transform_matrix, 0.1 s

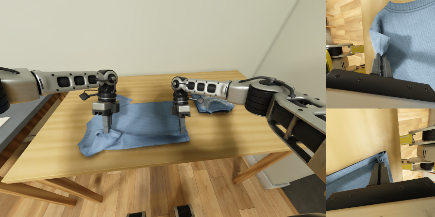R 414 -134 808, -61 1 -79, -79 1 61, 4. L 432 185 848, -54 15 -83, 80 -21 -56, 4. Base. Head -7 45. Camera 121 -10 1252, 71 -9 -70, -12 -99 0
right matrix: -0.013 -0.793 -0.610 0.414 -1.000 0.009 0.010 -0.134 -0.003 0.610 -0.793 0.808; gripper: 0.004
left matrix: 0.258 0.803 -0.537 0.432 0.966 -0.213 0.145 0.185 0.002 -0.556 -0.831 0.848; gripper: 0.004
base: 0.000 0.000 0.000
head: -0.122 0.779

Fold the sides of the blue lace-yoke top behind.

right matrix: -0.013 -0.791 -0.611 0.414 -1.000 0.009 0.011 -0.134 -0.003 0.611 -0.791 0.808; gripper: 0.000
left matrix: 0.308 0.762 -0.570 0.446 0.951 -0.246 0.187 0.183 0.002 -0.600 -0.800 0.839; gripper: 0.006
